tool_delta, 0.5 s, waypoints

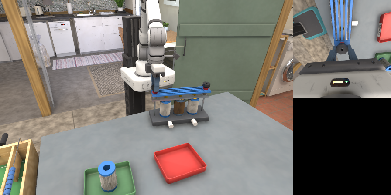R 40 392 756, 0 100 0, 23 0 -97, 34. Camera 583, 0 51 86, 100 0 0

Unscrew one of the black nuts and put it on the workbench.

R502501496501500370466
